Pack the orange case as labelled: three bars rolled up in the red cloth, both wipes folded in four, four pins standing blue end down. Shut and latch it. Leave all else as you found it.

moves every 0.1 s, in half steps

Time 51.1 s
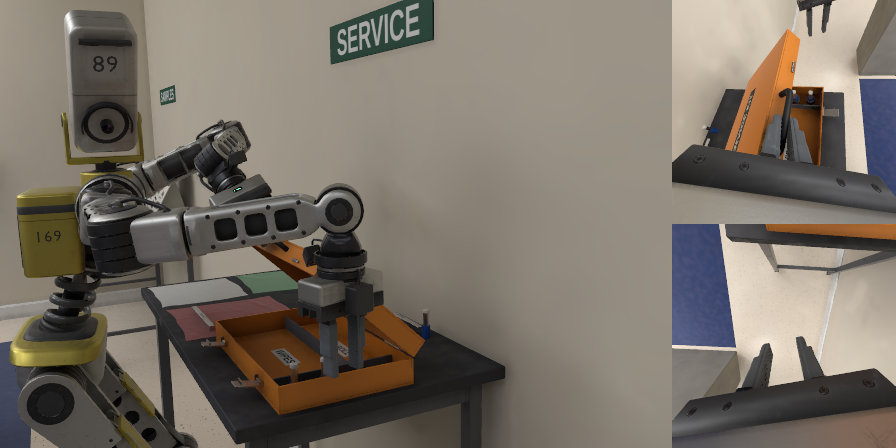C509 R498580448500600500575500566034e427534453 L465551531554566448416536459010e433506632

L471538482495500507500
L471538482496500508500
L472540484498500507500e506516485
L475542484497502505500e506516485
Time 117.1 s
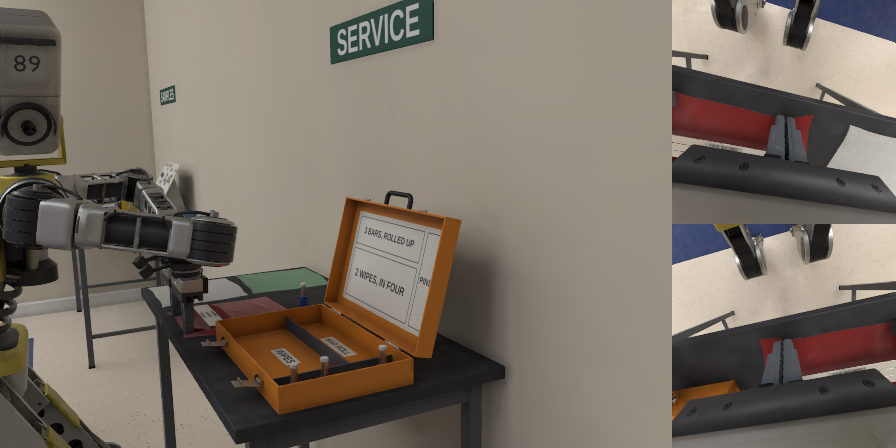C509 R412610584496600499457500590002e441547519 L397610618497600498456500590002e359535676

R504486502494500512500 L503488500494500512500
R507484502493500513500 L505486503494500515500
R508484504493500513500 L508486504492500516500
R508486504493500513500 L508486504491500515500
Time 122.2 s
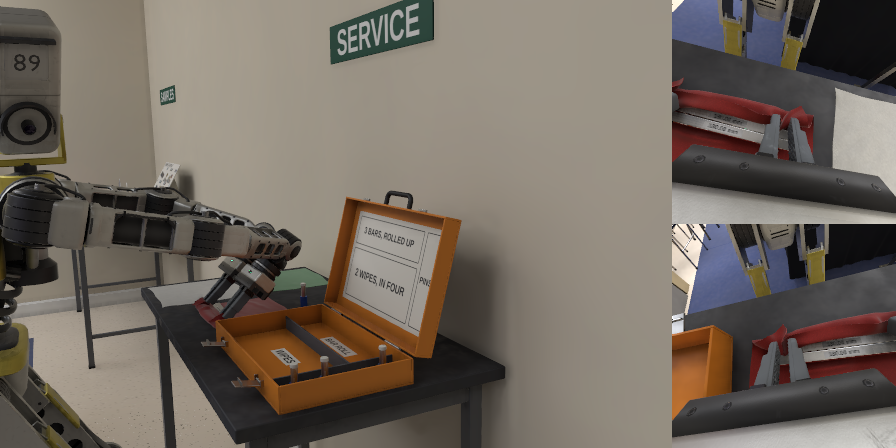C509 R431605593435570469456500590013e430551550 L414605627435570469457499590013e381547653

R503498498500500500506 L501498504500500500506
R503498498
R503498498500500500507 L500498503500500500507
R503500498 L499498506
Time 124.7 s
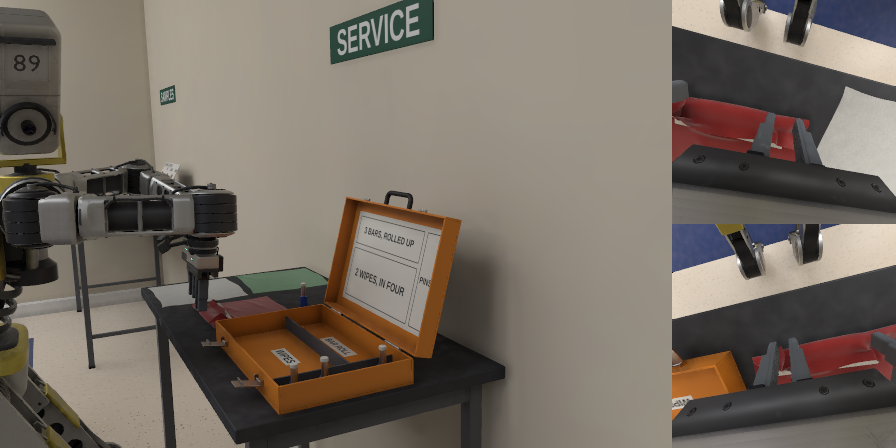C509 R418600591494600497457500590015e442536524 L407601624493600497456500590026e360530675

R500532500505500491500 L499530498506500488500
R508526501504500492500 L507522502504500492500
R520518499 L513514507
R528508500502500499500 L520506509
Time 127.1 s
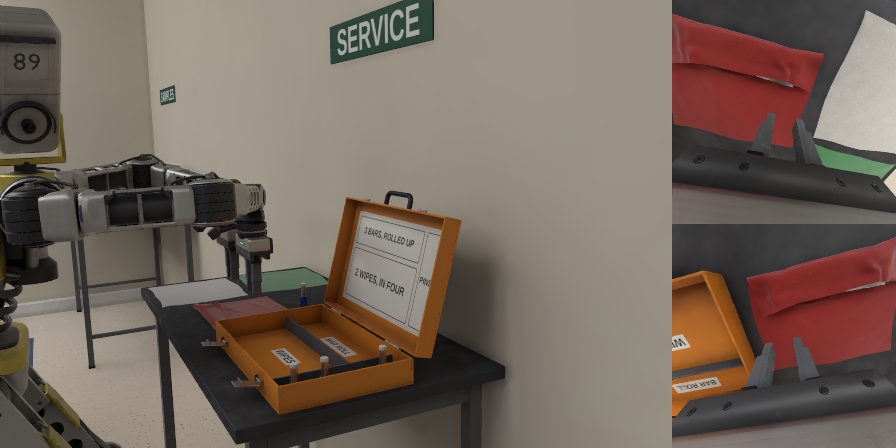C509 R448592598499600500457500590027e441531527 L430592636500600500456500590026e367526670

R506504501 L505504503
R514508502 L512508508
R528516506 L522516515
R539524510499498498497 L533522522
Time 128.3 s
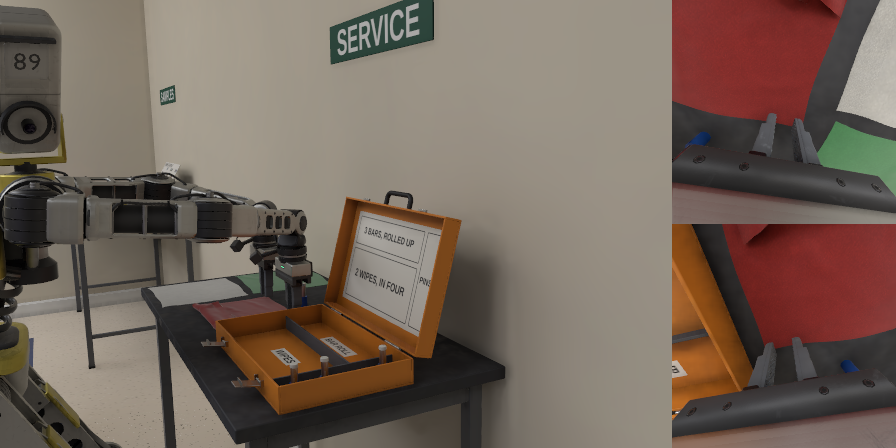C509 R470608604500600500456500590024e437541541 L449608649499600500456500590023e379538658

R508516504 L508514504
R504510502 L504510502
R501504502
hold
L500500500
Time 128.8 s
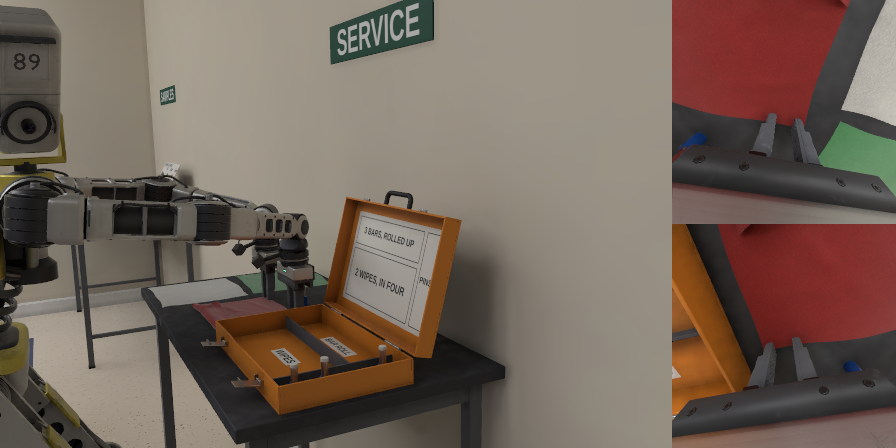C509 R471610604500600500456500590024e436542543 L450610650500600500456500590023e380540656

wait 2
R502502499 L500504500
R502504499 L500506500
R500504500 L500508500
L500510500
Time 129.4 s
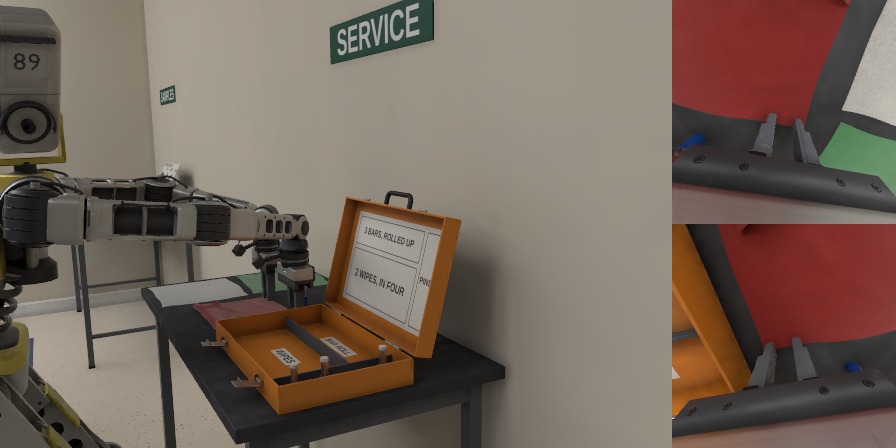C509 R471611604500600500456500590024e436543543 L450611650500600500456500590023e380540656

R500504500500500500497 L500512500
R500506500498500501494 L500512500500500500496
R501506502
R500508503500500500497 L499510498500500500496
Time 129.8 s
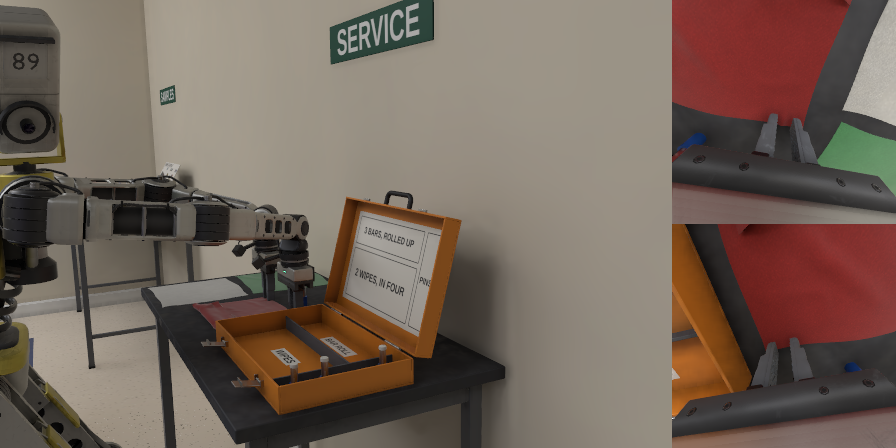C509 R471611604500600500456500590018e435543544 L450611650500600500456500590019e380540656

L500510497
R500508503500500500496 L500510497498500501496
R498508504 L502510496
R498508504498500501497 L500510497498500501497
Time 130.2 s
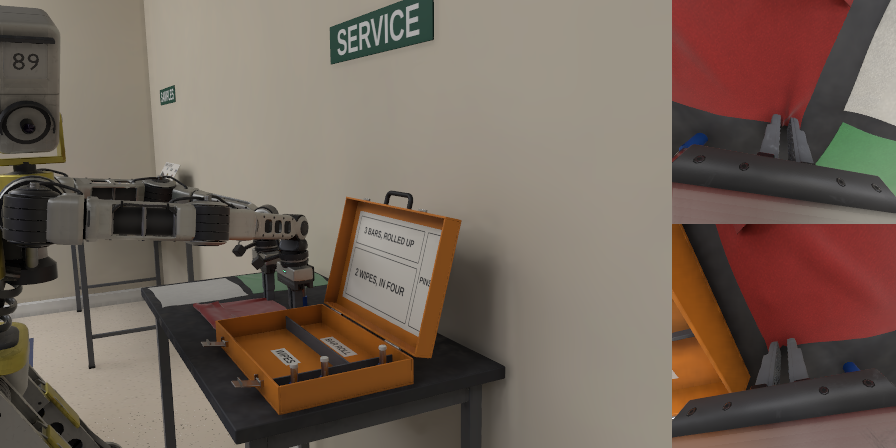C509 R471611605500600500457500590012e435543544 L451611649500600500456500590012e380540655

L500510497
R497508502500500500497 L500510497500500500497
R497508502
R500508503 L500510497
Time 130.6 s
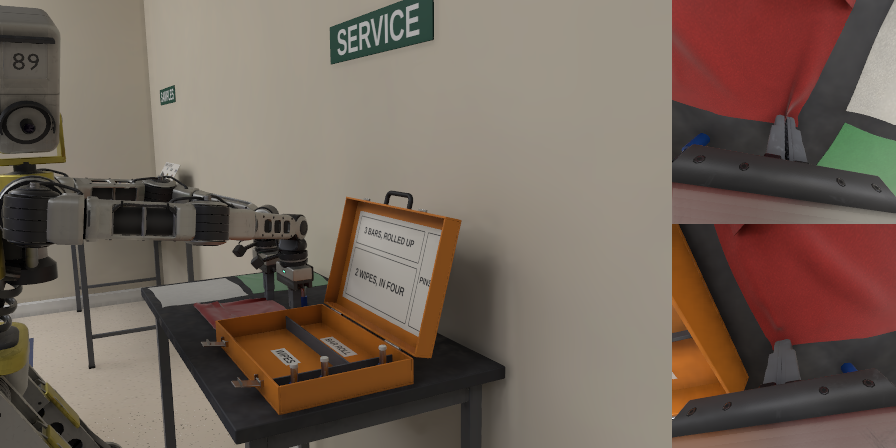C509 R471611605500600500456500590000e435543544 L451611649501600500456500590002e381540655

R498508504 L500510497
L502510496
hold
hold
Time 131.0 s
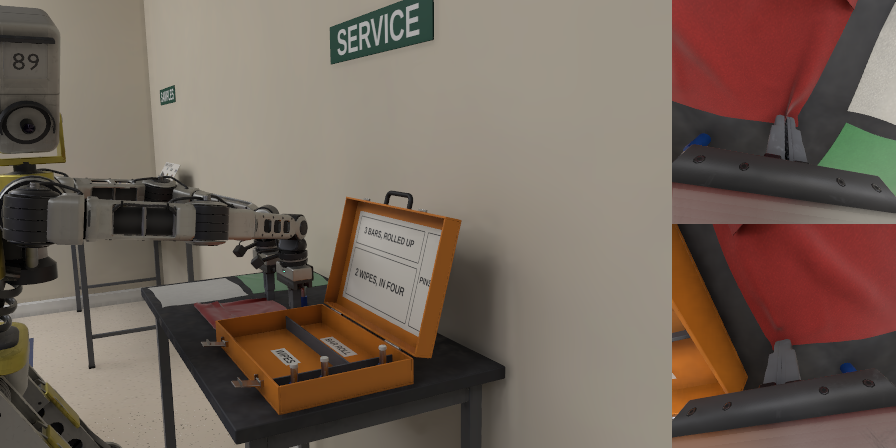C509 R471611606500600500457500590000e435543545 L451611648500600500456500590002e381540655

hold
R498504501
R497500502501500502516
R497496502
R497494502500500500524 L499510498
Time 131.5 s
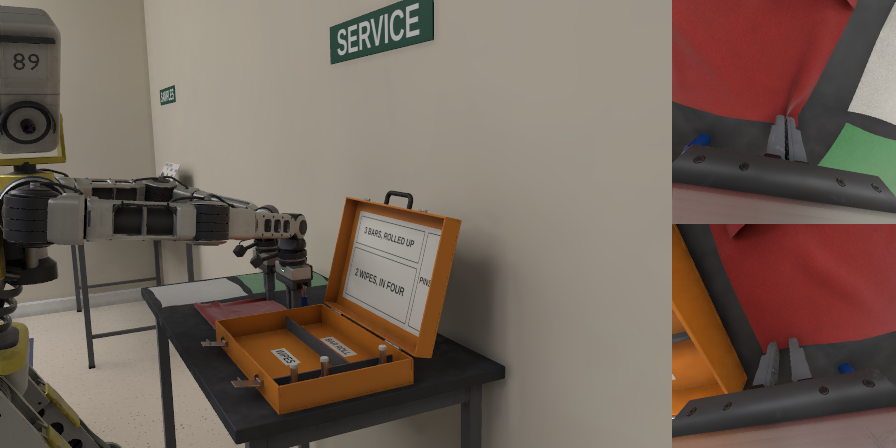C509 R470610606500600500457500590031e435543544 L451611648500600500456500590002e381540655

R494498502
R492502503
R495504504
R497506502
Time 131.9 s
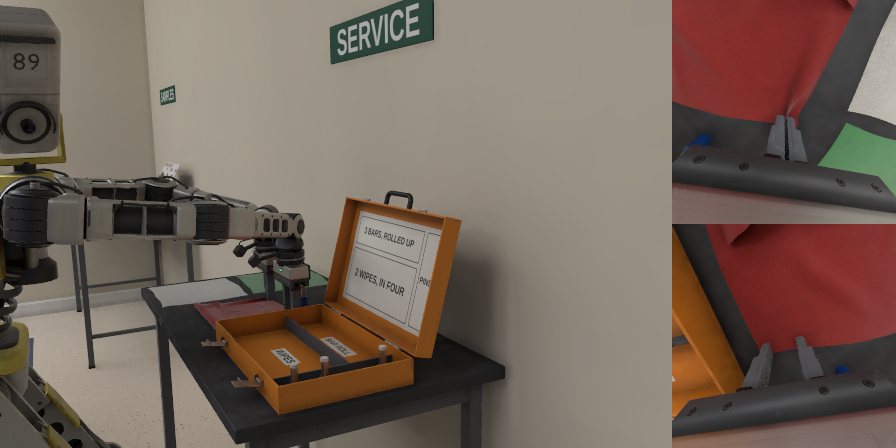C509 R469610607500600500457500590034e435542544 L451611648500600500456500590002e381540655

hold
hold
R500500500
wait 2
R501504502
R501506502
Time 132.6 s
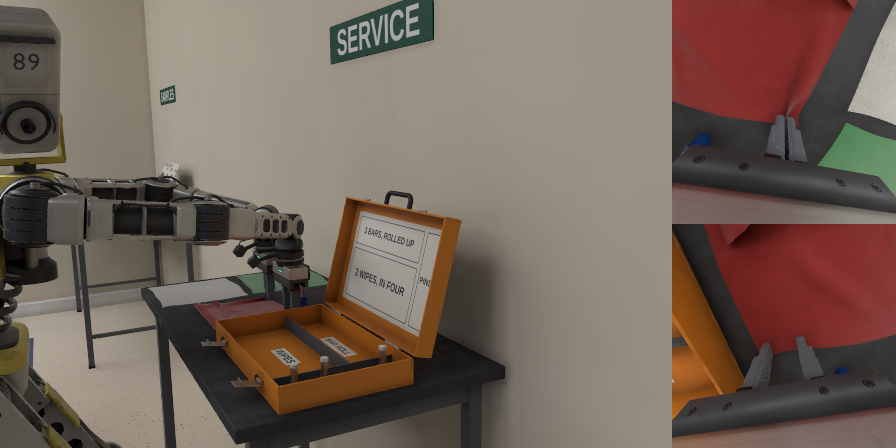C509 R469611607500600500457500590034e435543544 L451611648500600500456500590002e381540655

R500508500
R500510500500500500494
R498510501
R497508502498500501494
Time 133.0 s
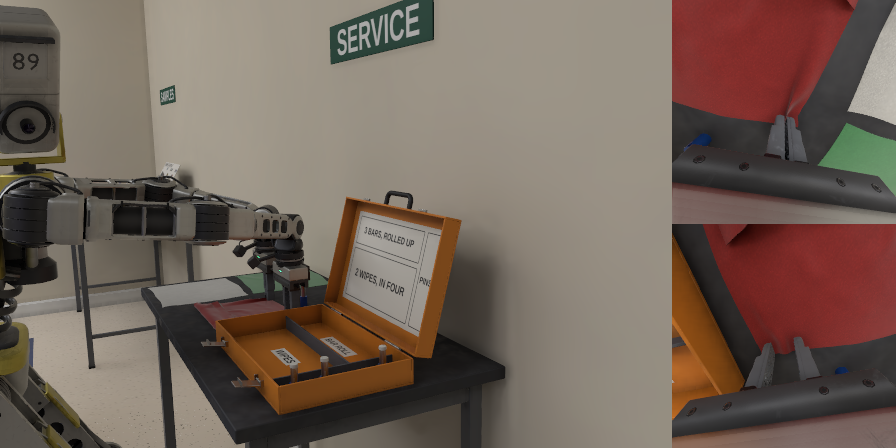C509 R469611607501600500457500590029e435543544 L451611648501600500456500590002e381540655

R498508504
R498510504500500500495
hold
R498508501498500501495
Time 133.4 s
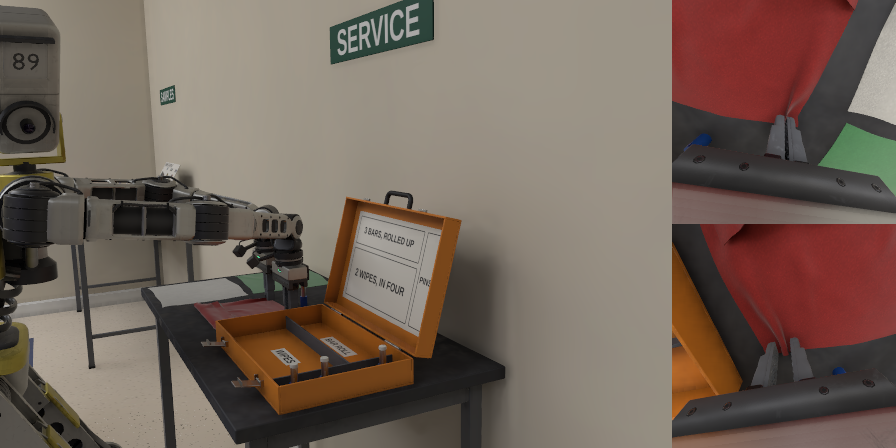C509 R468611608501600500457500590019e434543545 L451611648501600500456500590002e381540655

hold
R500508503501500502496
R498510504
R497510502498500501497
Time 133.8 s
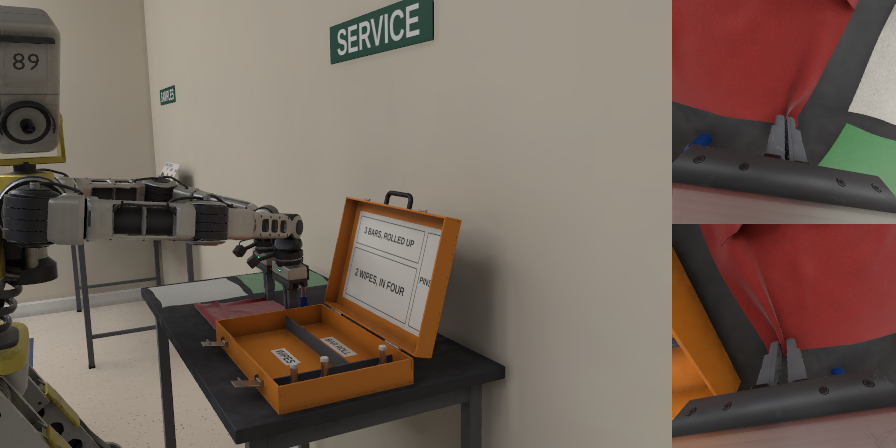C509 R468611608500600501457500590010e434543546 L451611648501600500456500590002e381540655

R497508502
R498508504
R498510504
hold
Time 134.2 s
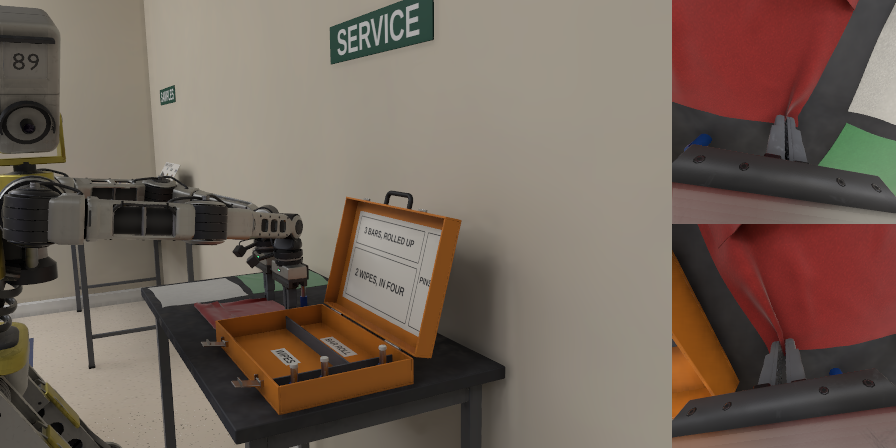C509 R468611609500600500456500590007e433543547 L451611648501600500456500590002e381540655

R497508502
hold
hold
hold
R497504500500500500500 L497506500
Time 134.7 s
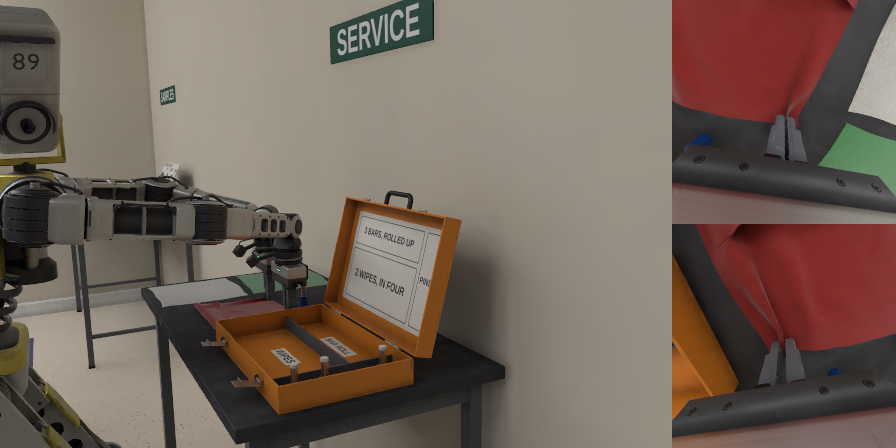C509 R467611609500600500457500590007e433543547 L451611648501600500456500590002e381540655

R496498498502500499500 L496500498
R495486497 L492488496502500499500
R491472495503500498500 L488474494
R485462494503500495500 L484464492502500496500
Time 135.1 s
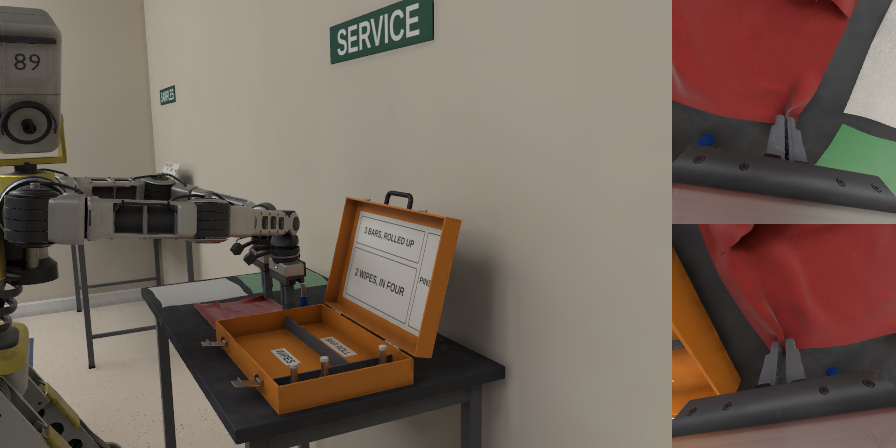C509 R466608609501600501456500590007e436541543 L450608647501600501456500590002e379538658

R481460489503500495500 L480462491501500494500
R477462487502500493500 L476462489502500493500
R472464487502500493500 L473464488504500492500
R469466486503500495500 L470464485504500492500
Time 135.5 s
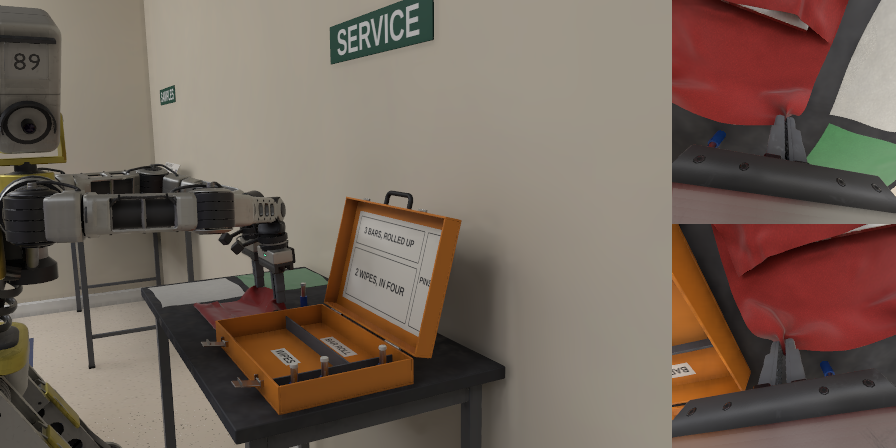C509 R461599606507600503456500590007e439535535 L444600645507600503456500590002e373532665

R470468485505500493500 L469466486502500493500
R468470485504500492500 L468470485503500495500
R466472483504500492500 L468474485505500493500
R465478482502500493500 L466478483504500492500
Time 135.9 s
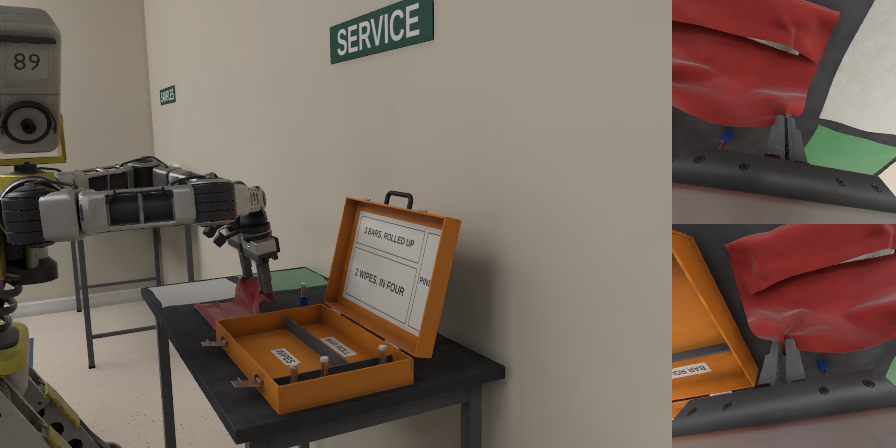C509 R454593603513599507456500590007e441530527 L438593642512599506456500590002e367527670

R464484483502500493500 L464484483502500493500
R461486483504500492500 L460488481502500493500
R458488479504500492500 L458490479504500492500
R458490479504500492500 L458490479504500492500
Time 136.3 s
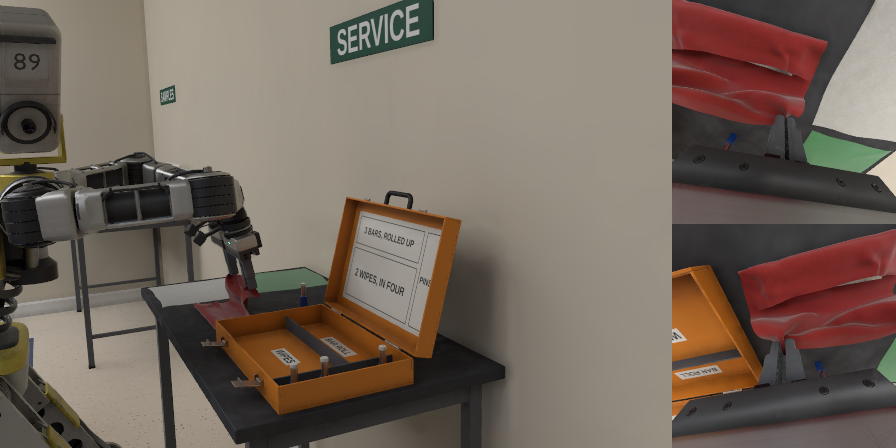C509 R446589598519598509456500590007e442527522 L429590638518598509456500590002e361525674

R460492481503500495500 L458492479504500492500
R460496481503500495500 L458496482503500495500
R457500481503500495500 L460502481503500495500
R457506481502500496500 L460506481502500496500
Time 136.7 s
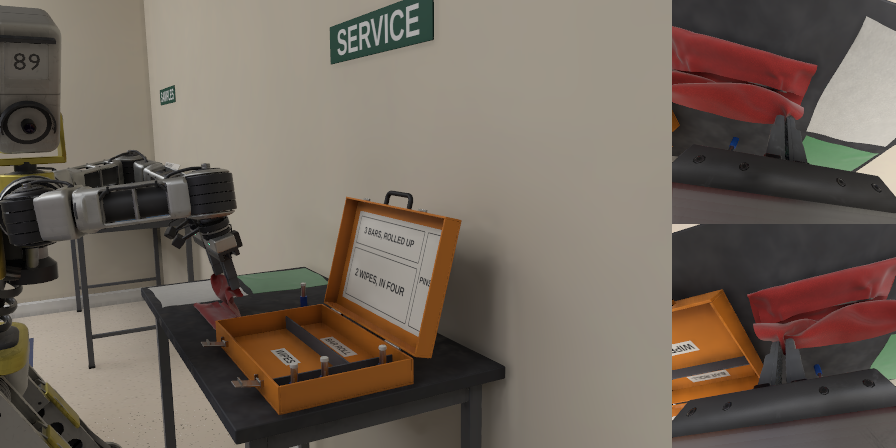C509 R436588594524596512456499590007e442526518 L420589633524596511457500590002e356524677

R458510479502500496500 L458510479500500497500
R458514479502500496500 L458512479500500497500
R458516479500500497500 L458514479503500498500e492498503
R460518481500500497500 L460518481
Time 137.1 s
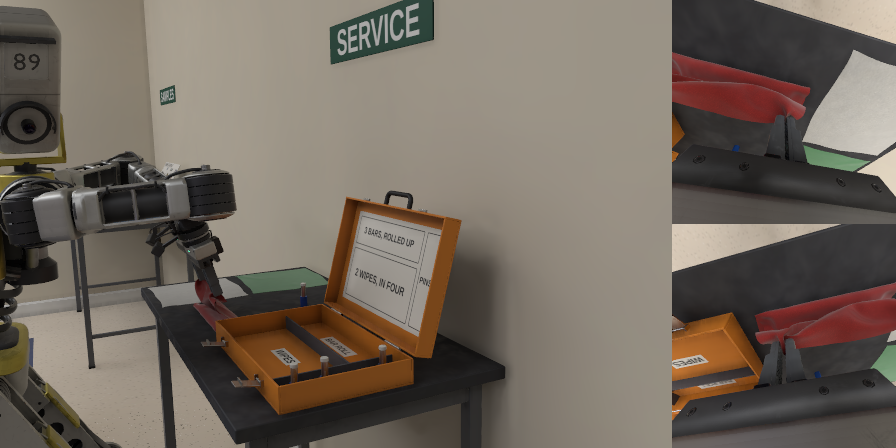C509 R427591590527595514457499590007e442527517 L411591629526596513456500590002e354524678

R461520483 L462522481500500497500
R465526484 L464526483
R466532483 L466528483
R470532485 L470530485
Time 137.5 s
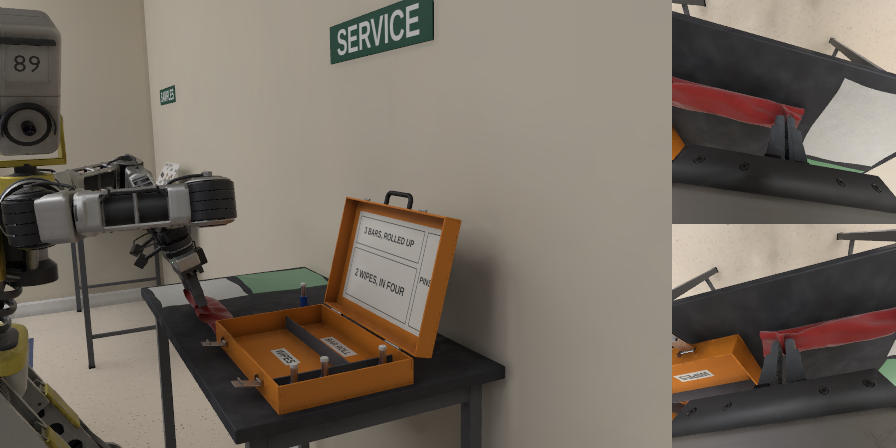C509 R419596586527595514456499590007e443530519 L403596625528595513456501590002e353527679

R474530487e499510511 L472530487
R479528489 L476526489
R481526492 L480524491
R485522494 L484522492
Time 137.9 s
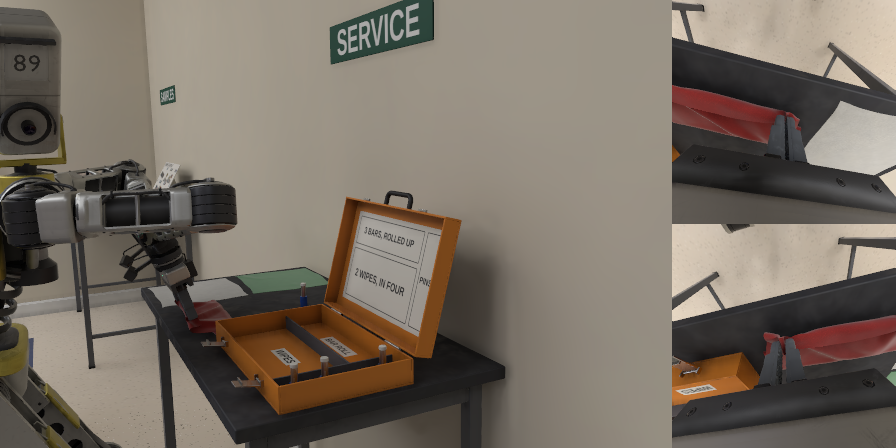C509 R415602584527595514456500590007e442533521 L398602623527595513456500590002e354530679

R488516494 L488518494
R492512496 L492510496
R495508497 L496506498
hold
